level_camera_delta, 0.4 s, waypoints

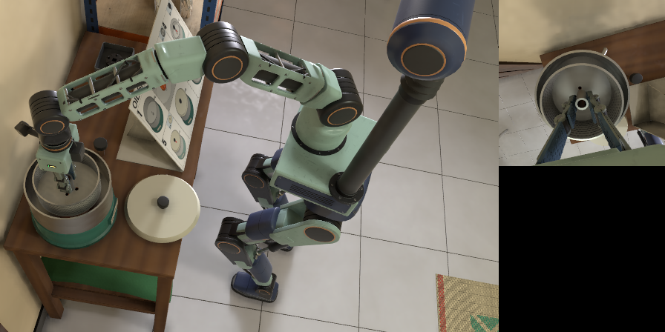R -232 1195 614, 1 100 1, 12 -1 99, 24. Base. Camera 1375, 15 86 50, 99 -17 0

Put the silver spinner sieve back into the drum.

R501505502499501500476 B500500500
